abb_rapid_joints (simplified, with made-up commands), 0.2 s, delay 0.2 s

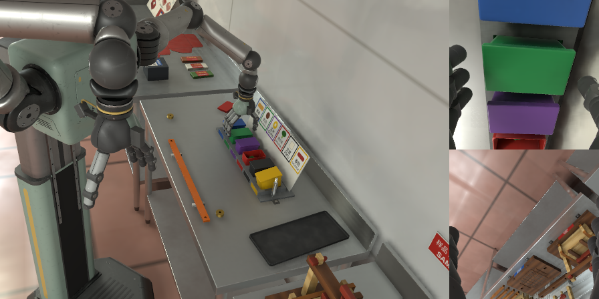R joints -15 147 35 101 -84 55 40, 456 -309 549, 0 0 -100, 0 100 0, 126, tips 0 -75 145, 23 74 147, 0 74 147, -23 74 147. L joints 82 102 -110 93 -62 0 -49, 269 656 87, 0 1 -100, 64 77 1, 107, tips 0 63 145, 23 -61 147, 0 -61 147, -23 -61 147. Torso joints 817. Base. Camera 901 -799 1101, -35 73 -58, 86 50 11
T_ROB_R: MoveAbsJ [-14.5,147.0,35.1,100.6,-84.3,54.7,39.8], v10, fine, tool0;
T_ROB_R: g_MoveTo 126.1;
T_ROB_R: Set_thumb [0.0,-75.3,145.1];
T_ROB_R: Set_index [23.0,73.7,146.7];
T_ROB_R: Set_middle [0.0,73.7,146.7];
T_ROB_R: Set_ring [-23.0,73.7,146.7];
T_ROB_L: MoveAbsJ [82.4,102.3,-109.6,93.3,-62.4,-0.3,-48.8], v10, fine, tool0;
T_ROB_L: g_MoveTo 106.6;
T_ROB_L: Set_thumb [0.0,63.1,144.8];
T_ROB_L: Set_index [23.0,-61.0,146.9];
T_ROB_L: Set_middle [0.0,-61.2,146.6];
T_ROB_L: Set_ring [-23.0,-61.3,146.7];
Set_torso [816.8];
Set_base [0.0,0.0,0.0];

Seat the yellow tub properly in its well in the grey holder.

T_ROB_R: MoveAbsJ [-14.8,147.2,35.1,100.4,-84.2,54.7,39.8], v10, fine, tool0;
T_ROB_R: Set_index [23.0,73.6,146.8];
T_ROB_R: Set_middle [0.0,73.6,146.8];
T_ROB_R: Set_ring [-23.0,73.6,146.8];
T_ROB_L: MoveAbsJ [87.3,99.4,-104.1,103.3,-71.3,-6.6,-36.6], v300, fine, tool0;
T_ROB_L: g_MoveTo 107.3;
T_ROB_L: Set_thumb [0.0,63.5,144.7];
T_ROB_L: Set_index [23.0,-61.4,146.9];
T_ROB_L: Set_middle [0.0,-61.5,146.5];
T_ROB_L: Set_ring [-23.0,-61.7,146.6];
